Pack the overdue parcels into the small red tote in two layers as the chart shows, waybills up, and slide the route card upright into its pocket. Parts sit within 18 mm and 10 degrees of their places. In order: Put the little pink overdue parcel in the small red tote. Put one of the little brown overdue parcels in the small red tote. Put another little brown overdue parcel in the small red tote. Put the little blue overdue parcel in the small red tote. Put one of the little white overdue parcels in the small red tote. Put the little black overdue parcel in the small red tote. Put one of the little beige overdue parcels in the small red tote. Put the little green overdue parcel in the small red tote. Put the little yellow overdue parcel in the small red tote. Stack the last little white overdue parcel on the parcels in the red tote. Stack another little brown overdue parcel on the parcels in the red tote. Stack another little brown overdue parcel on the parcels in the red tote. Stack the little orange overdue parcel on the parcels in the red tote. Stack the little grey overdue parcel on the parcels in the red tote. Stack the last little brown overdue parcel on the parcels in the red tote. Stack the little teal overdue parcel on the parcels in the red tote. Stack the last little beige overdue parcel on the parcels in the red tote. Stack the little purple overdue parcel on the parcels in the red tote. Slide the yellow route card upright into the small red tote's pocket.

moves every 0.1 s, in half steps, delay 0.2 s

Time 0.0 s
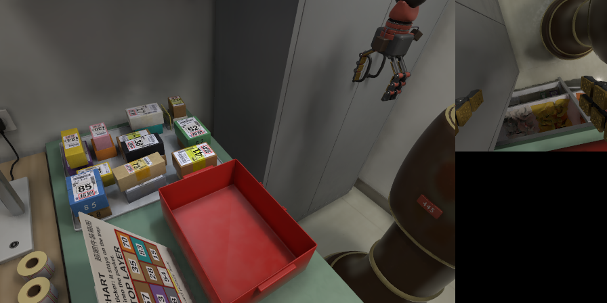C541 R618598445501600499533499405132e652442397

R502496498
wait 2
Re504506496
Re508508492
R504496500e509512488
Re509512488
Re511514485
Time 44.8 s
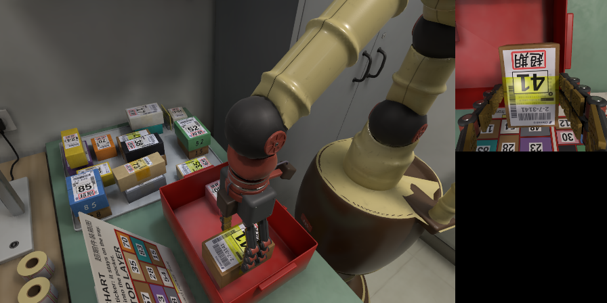C541 R509623323500600500552500415080e581496373

R500562504
R502568502
R502568502
R502566504
R502560504
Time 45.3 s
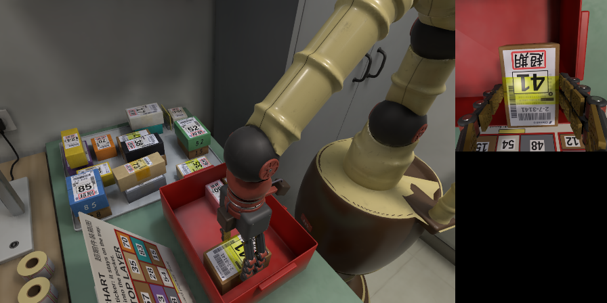C541 R509637325501600501553500415080e576500370

R500552502
R498540500
R498530500500500500514
R500514502500500500505
R500502502
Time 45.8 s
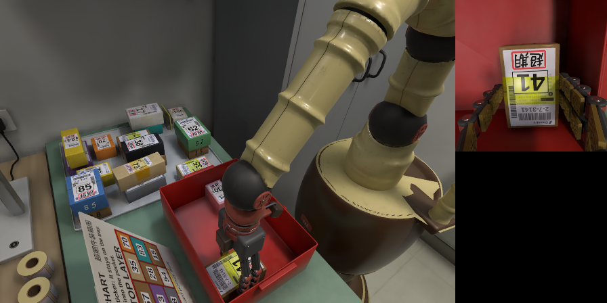C541 R509653324500600501553500415080e568507365

hold
Re502508502
hold
R502496502498500500500
R500494502492500496500
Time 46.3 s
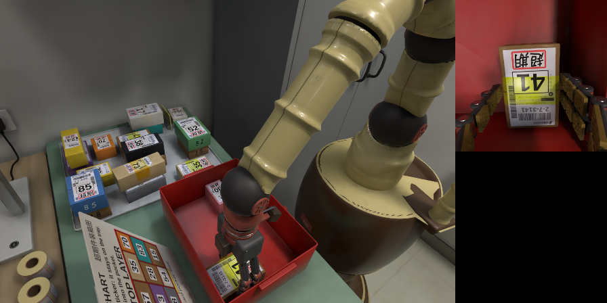C541 R509655324501600501553500415085e567508364

R500492504486500493500
R498488508479500487500
R500488508477500485500
R498488506481500489500
R500492504488500493472
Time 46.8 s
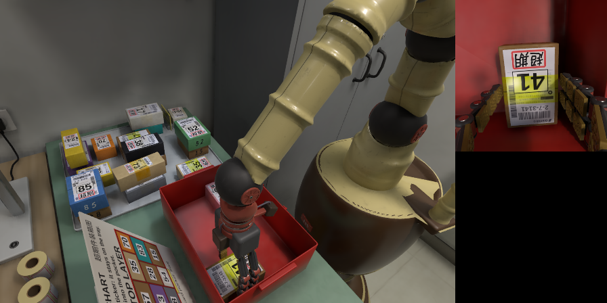C541 R509654325506600492553490416085e566508367

R504494498492500496500
R508496494
R508496492
R508496494
R506496496
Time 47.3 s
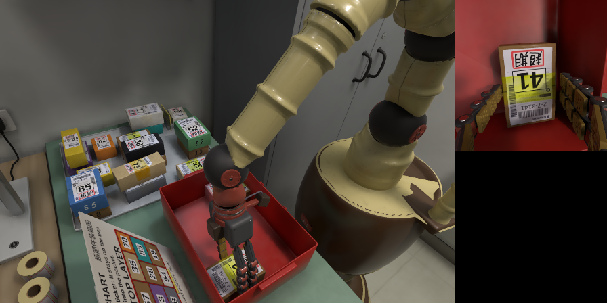C541 R509653324512598481552478417083e565508370

hold
hold
hold
R498476506502500500500
R496450510504500502500
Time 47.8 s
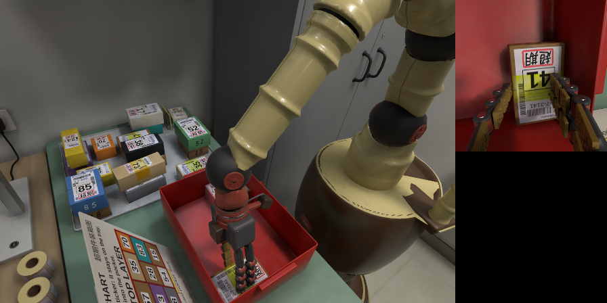C541 R510653323512598482552478417057e565508369

R496418508510500508500
R498400508519500511539
R482392511525494515500
R463404520523484515500
R435438533515474511500
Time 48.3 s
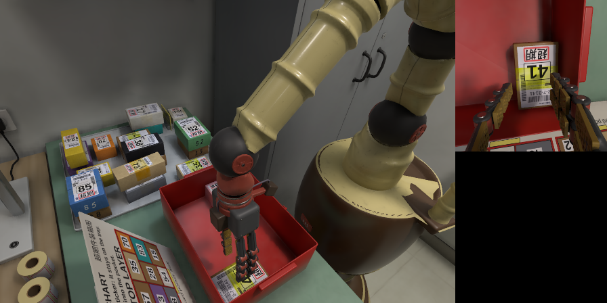C541 R509639324507599488553486416057e573502372

R414474546508466504500
R404500552504460500500
R402504552502458500500
R406502552500460502500
R406500552500460502500
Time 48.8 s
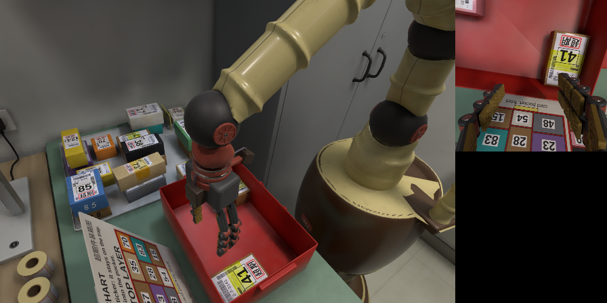C541 R492627333501600500572499430084e570500373

R406502552500460502500
R404502550500460504500
R404504550500460504500
R406502550500460502500
R406502552500460502500
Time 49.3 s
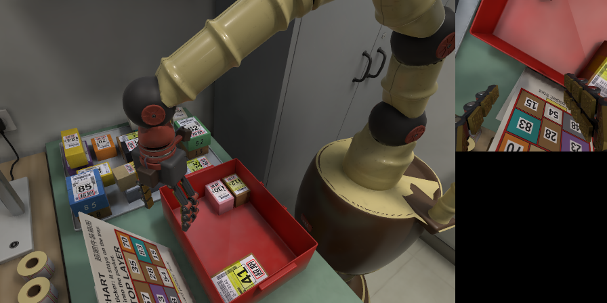C541 R468628345501600500592499460096e555507375

R406502552500460502500
R406502550500460504500
R406504550500460504500
R406504550502460502500
R406502550502460502500
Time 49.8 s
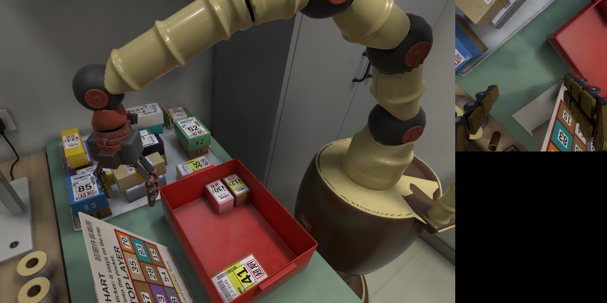C541 R443629358501600500600498495096e538518378

R406502548500460502500
R408502548500462504500
R416502544500464504500
R428502537500470502500
R447500528500476502500
